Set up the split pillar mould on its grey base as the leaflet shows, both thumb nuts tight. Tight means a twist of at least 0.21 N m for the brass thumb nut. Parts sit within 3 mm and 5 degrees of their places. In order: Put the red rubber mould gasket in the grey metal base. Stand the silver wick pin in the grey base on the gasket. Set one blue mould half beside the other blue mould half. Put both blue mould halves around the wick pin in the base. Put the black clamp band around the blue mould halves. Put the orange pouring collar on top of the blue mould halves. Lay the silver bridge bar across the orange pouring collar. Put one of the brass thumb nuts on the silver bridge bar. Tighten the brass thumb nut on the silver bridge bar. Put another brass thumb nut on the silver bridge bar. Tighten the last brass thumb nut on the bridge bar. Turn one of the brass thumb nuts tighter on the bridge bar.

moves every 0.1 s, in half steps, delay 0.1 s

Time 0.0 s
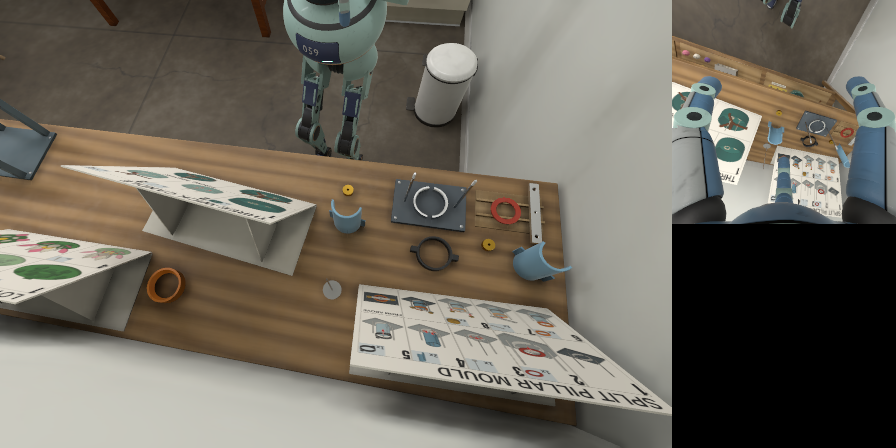C570 R497590393500600500593500464142t500418647i571541647m429541647e478512477

hold
B502502501
B506506503
B511511507
B517517511
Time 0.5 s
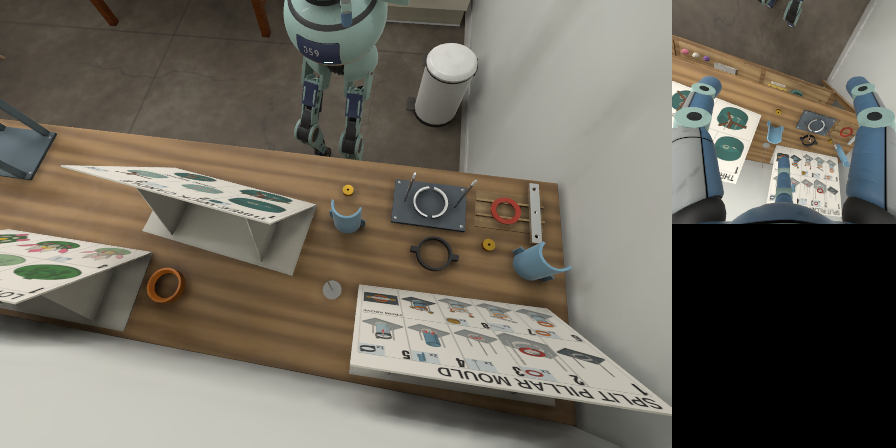C570 R498589391500600500594499465142t500418647i571541647m429541647e479512475

B522522514
B526527516
B530531518
B533534520
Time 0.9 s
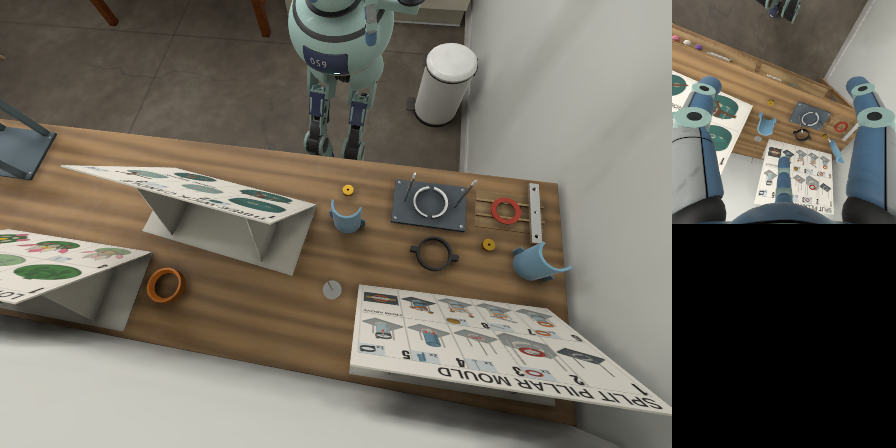C570 R508589379500600500595500469142t500418647i571541647m429541647e484512464

B534535521
B535536522
B536536522
B534535522
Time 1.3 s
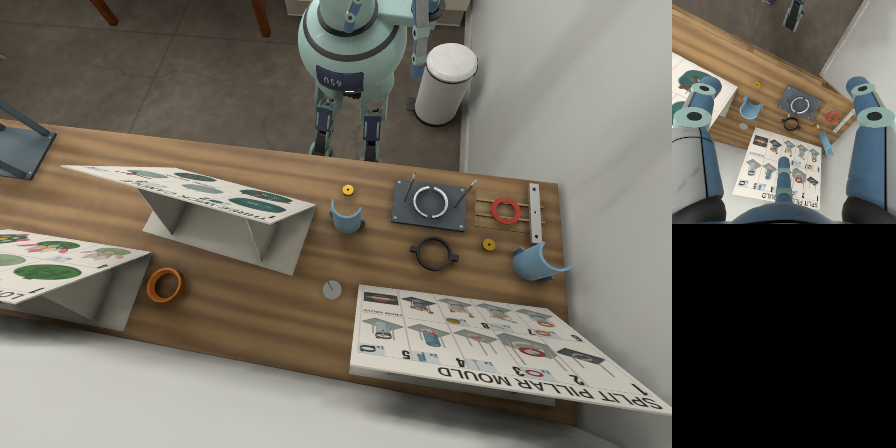C570 R524590361500600500597500475142t500418647i571541647m429541647e494512445

B533534521
B530531519
B527527516
B522523514
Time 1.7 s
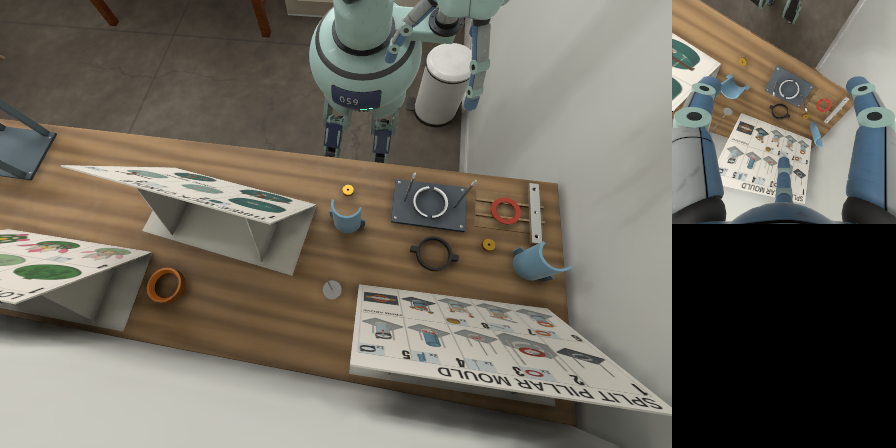C570 R540590346500600500598500481142t500418647i571541647m429541647e505512427

B517518511
B512512508
B507506504
hold
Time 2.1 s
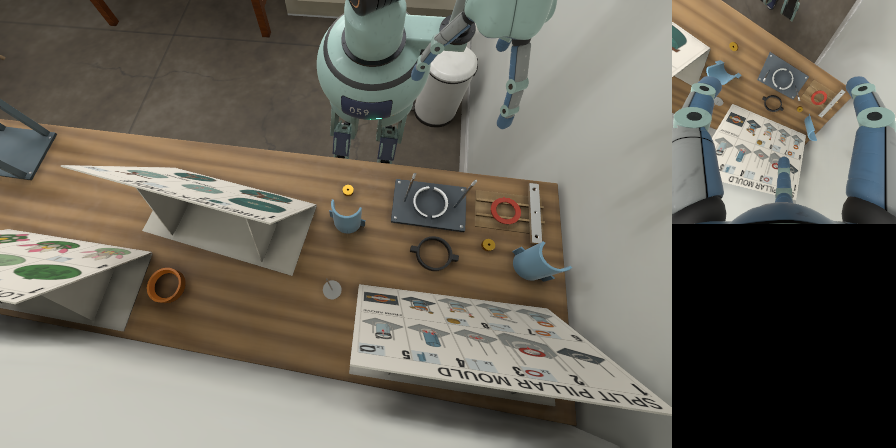C570 R548590339500600500599500484142t500418647i571541647m429541647e512512418

hold
hold
hold
hold
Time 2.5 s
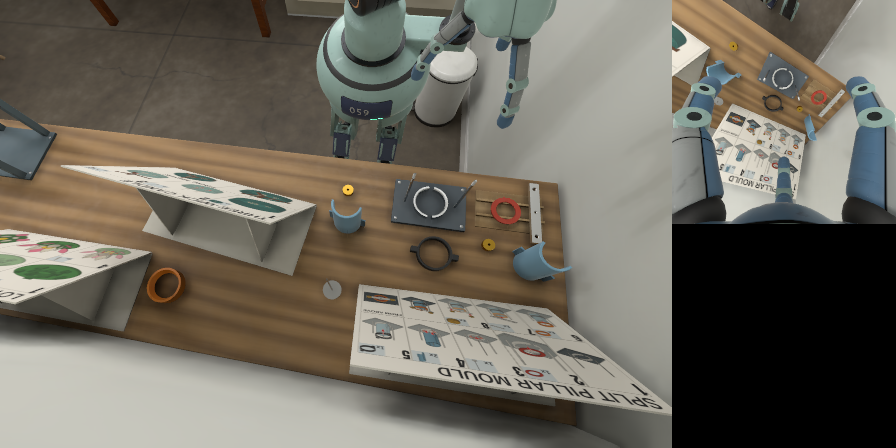C570 R548590339500600500599500484142t500418647i571541647m429541647e512512417

hold
hold
R510512497t500505500i495497500m505497500
R521528493t500512500i490494500m510494500
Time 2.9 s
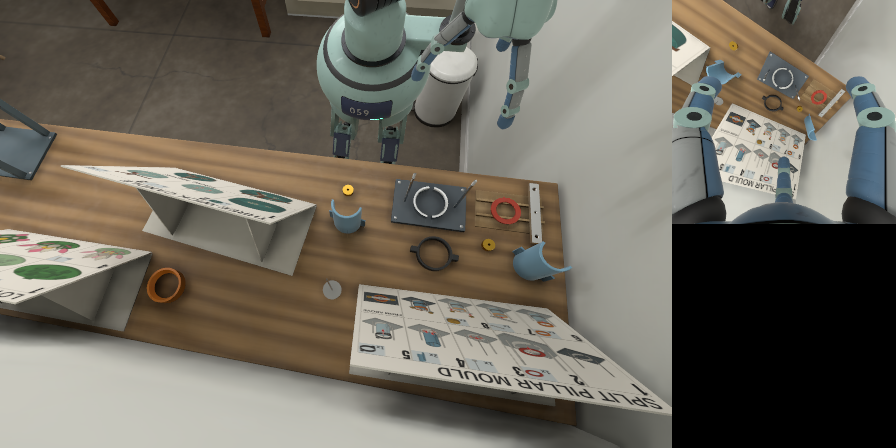C570 R548590339500600500599500484142t500418647i571541647m429541647e512512417

R537546490i490494500m510494500
R549560488t500510499i491495499m509495499
R560572489t500506500i491495500m509495500
R565576492t500505500i490495500m510495500
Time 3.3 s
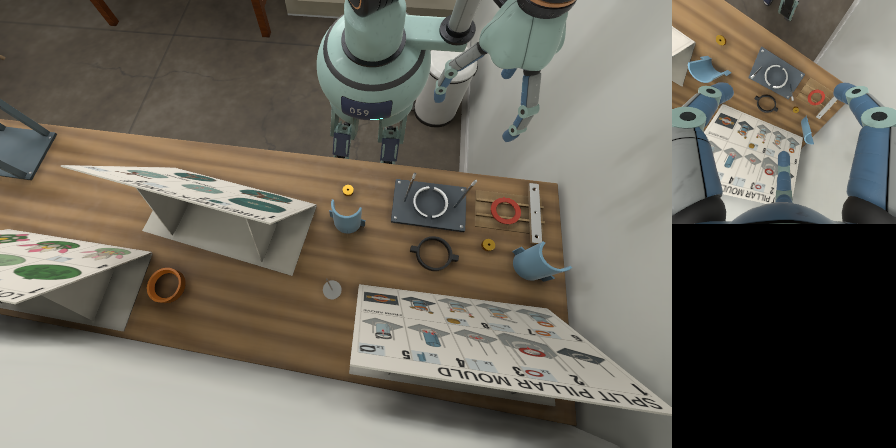C570 R557601337500600500599500484119t500432647i558533647m442533647e515513411

R568578495t500505500i490494500m510494500
R568576497t500507500i492495500m508495500
R568578495t500508500i496498500m504498500
R565578494t500508500i498499500m502499500
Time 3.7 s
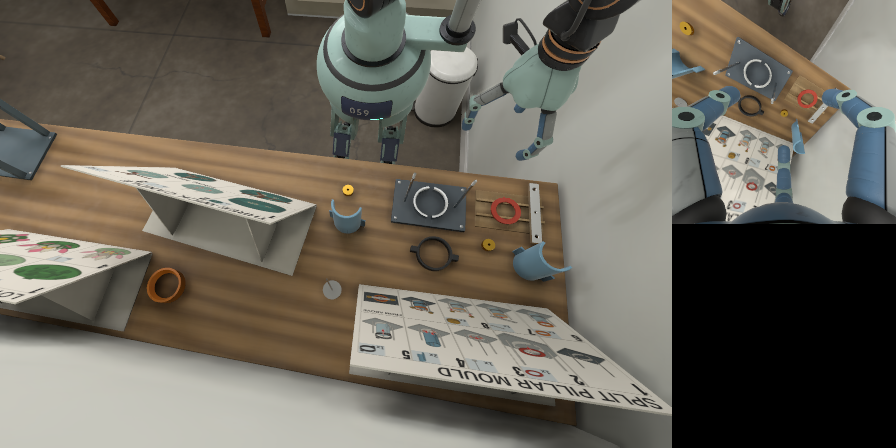C570 R571617336500600500599500484098t500439647i548527647m452527647e523516400

R565580492t500499500i495497500m505497500
R563578488t500508500i483490498m517490498
R560580483t500503500i500499500m501500500
R556584478t500509500i495497500m505497500
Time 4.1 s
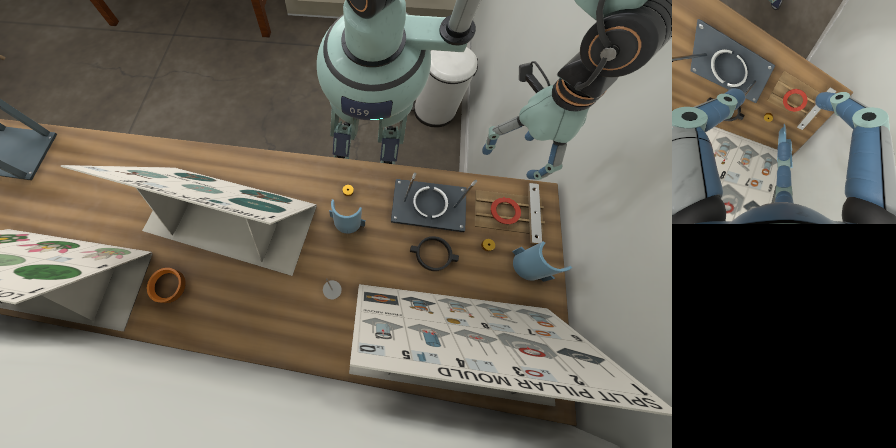C570 R585635334500600500599501484079t500446647i538522646m462522646e535522388

R548584468t500499500i509505501m491505501
R542582459t500499500m494503500
R528578455
R517572455
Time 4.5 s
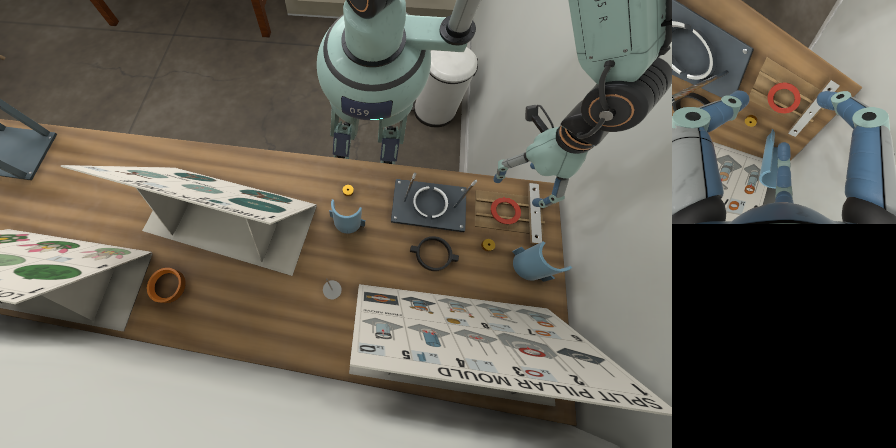C570 R595653327500600501599500484087t500448647i545525647m456525647e547532376

R509556470
R502540487
R499520496
hold
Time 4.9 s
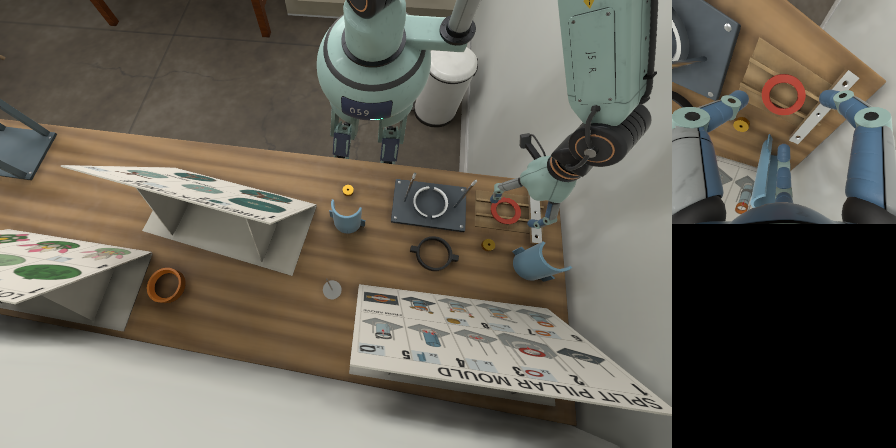C570 R597664322500600500599500484090t500447647i546526647m454526647e553541368

R500500500
hold
hold
R500514506t500501500i499500500m501500500
R499530511
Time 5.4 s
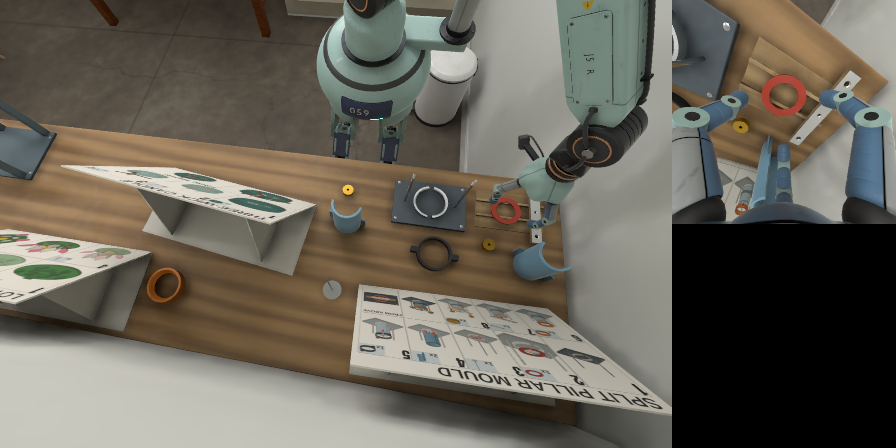C570 R597665322500600500599500484090t500447647i546526647m454526647e553541367

R499548509
R499556503
R500548500
R500532500
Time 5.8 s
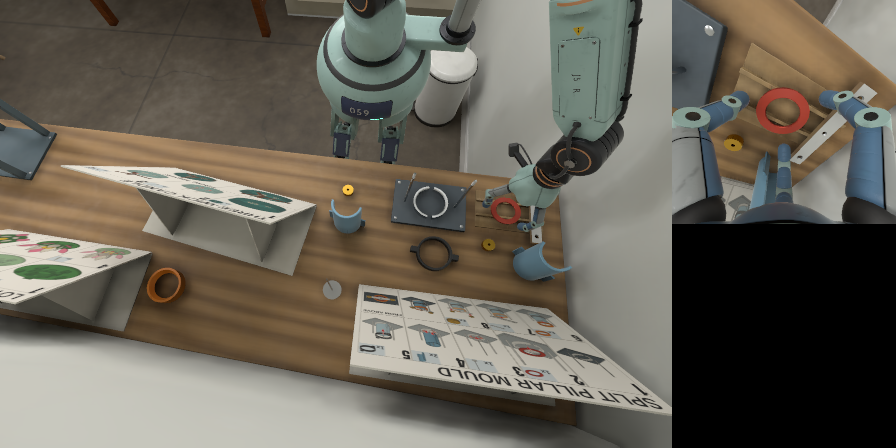C570 R596675323500600500599500484088t500448647i545526647m455526647e556546364

R500516500498500501500
R500506500
hold
hold
